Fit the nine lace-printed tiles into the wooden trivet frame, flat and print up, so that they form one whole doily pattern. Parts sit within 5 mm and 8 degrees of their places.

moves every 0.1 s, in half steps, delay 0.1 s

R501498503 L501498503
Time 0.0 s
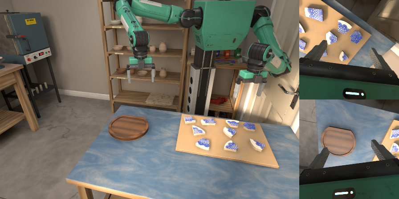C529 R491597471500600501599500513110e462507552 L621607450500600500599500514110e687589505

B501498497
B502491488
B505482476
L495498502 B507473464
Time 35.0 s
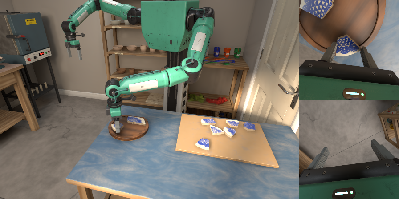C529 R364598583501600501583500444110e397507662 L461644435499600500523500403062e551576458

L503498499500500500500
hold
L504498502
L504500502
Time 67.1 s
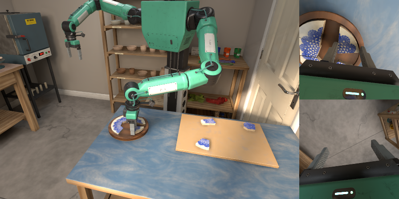C529 R364597583501600501583500444110e396507662 L482647433499600500494500400056e572578454

L504506500
L504506500
L504504500
L503502499
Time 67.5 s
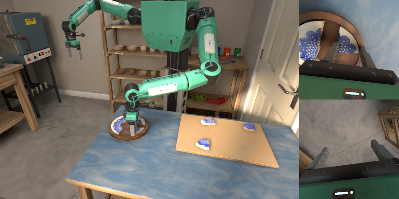C529 R364597583501600501583500444110e396507662 L482648433499600500494500400056e572579454

L503500499
hold
hold
L504500502499500502516
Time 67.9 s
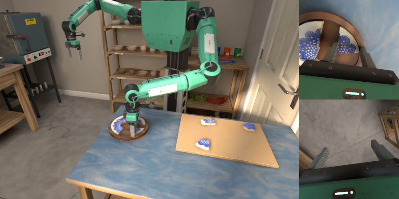C529 R364597583501600501583500444110e396507662 L482649433499600500494500400056e572579455

hold
L503498499500500500500
hold
L502494501
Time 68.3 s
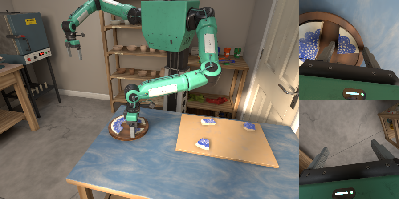C529 R364597583501600501583500444110e396507662 L482649432499600500494500400072e572579455

L504490502
L509474500
L517452497500502500500
L536442491500504500500
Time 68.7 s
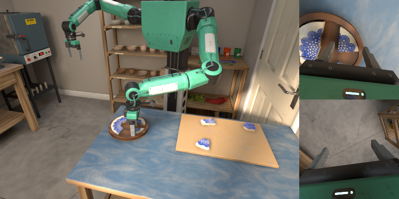C529 R364598583501600501583500444110e396507662 L483645432499600500494500400072e573578454

L564444485500508500500e559468480
L589458478500512500500
L606476475500514500500
L615492473500514500500
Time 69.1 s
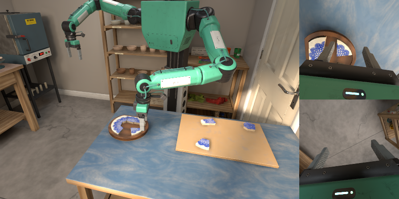C529 R364597583501600501583500444110e396507662 L497635429499600499487499401072e586572450

L616498473501514498500
L615498473501516498500
L615500471500516500500
L617502472502514501500
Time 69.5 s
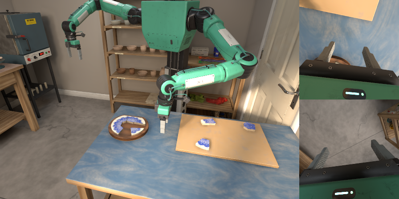C529 R364597583501600501583500444110e396507662 L522634422499600499475499403072e608568452

L615502473501514498500e580466518
L615504473501514498500
L615504473500514500500
L605504474500514500500
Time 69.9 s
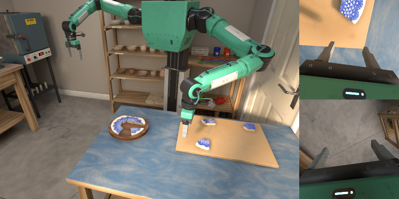C529 R364597583501600501583500444110e396507662 L547635416499600500465500406072e626561456

L589504480500512500500
L564502485500508500500
L536500491
L517500497
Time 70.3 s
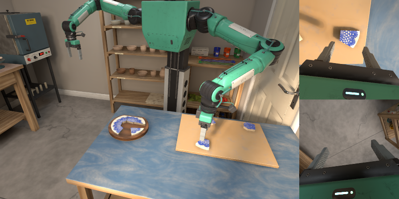C529 R364597583501600501583500444110e396507662 L564636412499600500458499409072e638556461

hold
hold
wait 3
L499498502
hold
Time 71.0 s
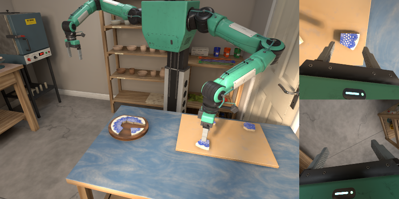C529 R364597583501600501583500444110e396507662 L565636412499600500458500409072e639555462

L499498502500502500500
hold
hold
L502508501
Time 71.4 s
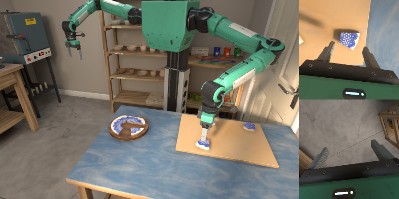C529 R364597583501600501583500444110e396507662 L564636412499600500457500410072e639556462

L502516501
L501530503
L501542503
L502544501
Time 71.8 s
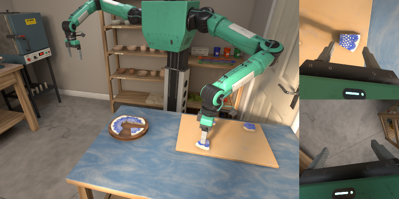C529 R364597583501600501583500444110e396507662 L564641412499600500457500410072e638557462

L504538502
L501524503
L502510501
L502502501
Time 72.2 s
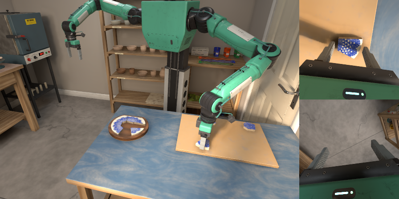C529 R364597583501600501583500444110e396507662 L564648412499600500457500410072e636561462

hold
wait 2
L502498501500500500481
hold
hold
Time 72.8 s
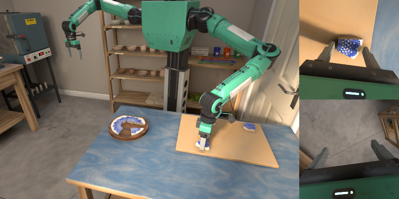C529 R364597583501600501583500444110e396507662 L564649412499600500457500410069e636561462

hold
L501494503
L501488503500500500493
L496476503
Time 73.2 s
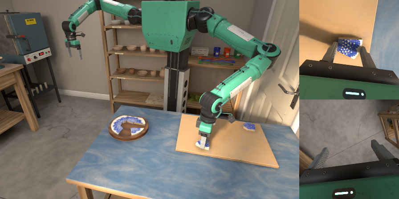C529 R364597583501600501583500444110e396507662 L564648412500600500457500410058e636561462

L487460504500498500504
L464454509500494500500e485490486
L432460515500490500500
L404474521500486500500
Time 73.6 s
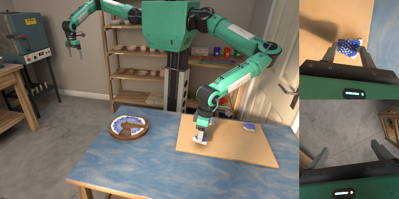C529 R365597583501600501583500444110e396507662 L559640413500600500460500408058e636559461

L386488526500484500500
L376496529500482500500
L373498530500482500500
L373498530499482502500e395530477
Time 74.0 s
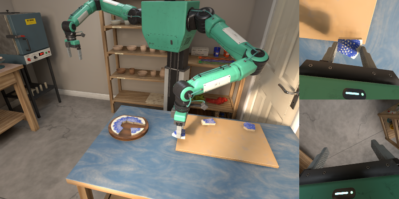C529 R364597583501600501583500444110e396507662 L533638419500600500472500404058e620565455

L375502531499482502500
L376506529499482502500
L376510529500482500500
L374512528500482500500
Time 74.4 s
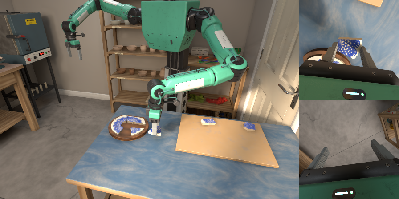C529 R364597583501600501583500444110e396507662 L505639425499600500486500401058e598572451

L376514529499482502500
L388514527497482501500e385512514
L405512524497486501500e401504515
L434506516499490502500
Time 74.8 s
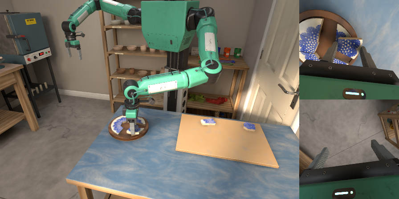C529 R364598583501600501583500444110e396507662 L479643430500600500499500400058e572576453

L464502509
L487500504
L499498502500498500500
hold
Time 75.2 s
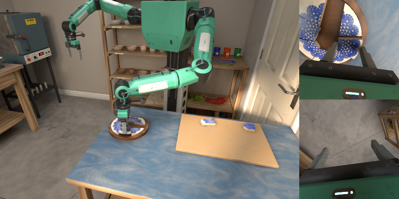C529 R364597583501600501583500444110e397507662 L471644432500600500502500400058e562577455

hold
hold
L502500501
L502504501
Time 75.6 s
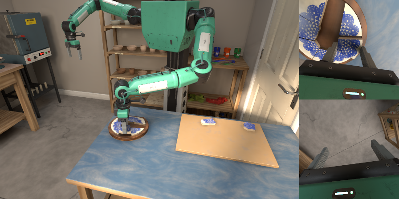C529 R364597583501600501583500444110e397507662 L471644432500600500503500400058e561577455

L504508500
L504508500
L502508501
L502508501
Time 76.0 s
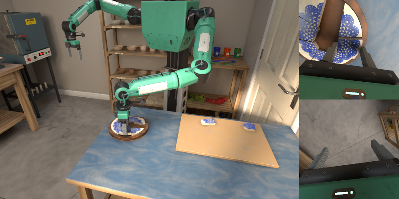C529 R364597583501600501583500444110e397507662 L471646432500600500503500400058e561577456

L502508501
L503508499
L504506500
L504504502
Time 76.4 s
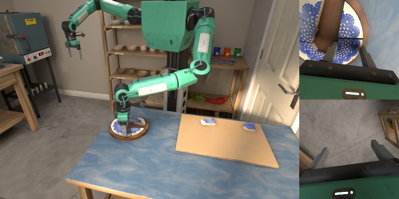C529 R364597583501600501583500444110e397507662 L471648432500600500503500400058e560578456

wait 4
L504498500
hold
hold
hold
L504500500500500500528
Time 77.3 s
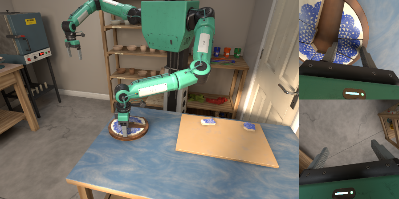C529 R364597583501600501583500444110e397507662 L471649432500600500503500400058e561579456

hold
hold
L502498501
L502494501
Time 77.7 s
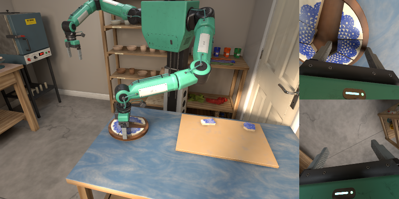C529 R364597583501600501583500444110e397507662 L472649432500600500503500400086e561579456

L502488501
L508472502500502500500
L518452505500506500500
L541442507501516503500
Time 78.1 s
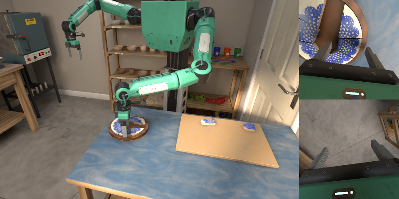C529 R364598583501600501583500444110e397507662 L473645432500600500502500400086e562578456

L573444514502528501500
L604458521500536500500
L622478525500544500500
L630494527501550498500e624476493
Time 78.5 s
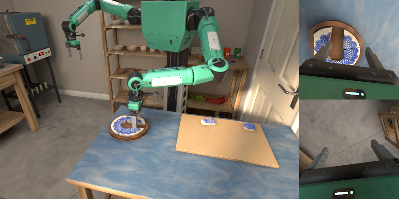C529 R364597583501600501583500444110e397507662 L489635436499600499480499402086e578574451

L631500528501550498500
L633500529503550499500
L633500529503550499500
L634500527500550500500
